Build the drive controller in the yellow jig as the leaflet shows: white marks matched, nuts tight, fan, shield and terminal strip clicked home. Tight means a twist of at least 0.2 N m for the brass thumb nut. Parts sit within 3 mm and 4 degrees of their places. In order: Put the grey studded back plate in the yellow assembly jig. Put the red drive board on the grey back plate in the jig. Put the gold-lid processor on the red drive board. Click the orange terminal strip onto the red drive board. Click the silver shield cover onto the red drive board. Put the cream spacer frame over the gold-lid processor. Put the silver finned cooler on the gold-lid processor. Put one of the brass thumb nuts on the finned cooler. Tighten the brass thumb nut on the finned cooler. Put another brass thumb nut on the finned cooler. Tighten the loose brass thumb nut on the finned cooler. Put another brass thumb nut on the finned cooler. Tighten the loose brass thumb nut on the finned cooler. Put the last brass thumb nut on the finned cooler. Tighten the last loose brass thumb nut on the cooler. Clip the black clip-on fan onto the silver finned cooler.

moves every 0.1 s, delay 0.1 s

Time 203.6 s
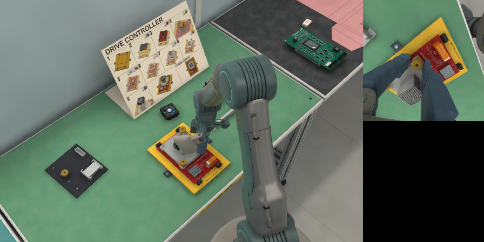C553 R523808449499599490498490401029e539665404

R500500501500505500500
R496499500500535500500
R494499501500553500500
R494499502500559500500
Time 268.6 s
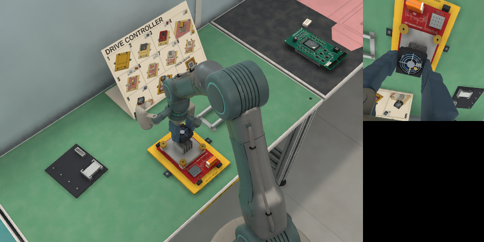C553 R500793450498600498426497432055e533660393

R501505496
hold
hold
hold
hold
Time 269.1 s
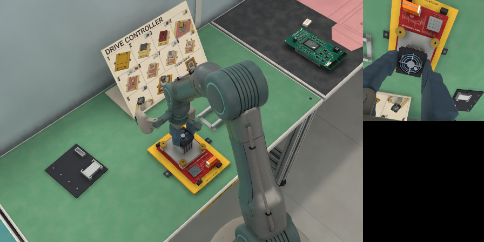C553 R501794449498600497426496432055e532660393

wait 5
R500504499
R500510499
R500510499
R501507499
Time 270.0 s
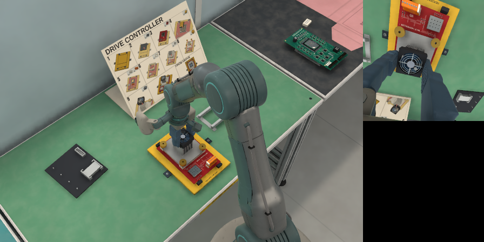C553 R501797449498600497426496432055e531662395

R501506499
R500507499
R500508499
R500511499
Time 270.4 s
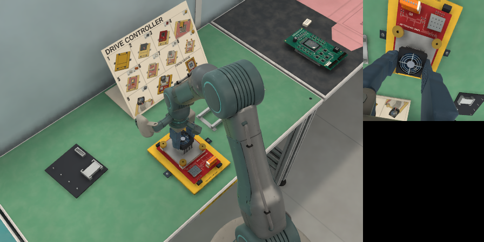C553 R501799449498600498426497432055e530663396

R500511499499499500500
hold
R501506499
R501502499
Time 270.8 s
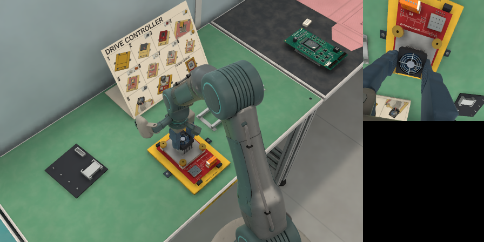C553 R501800449499600498426498432055e530663396

R501498499
R501496499
R500495499
hold
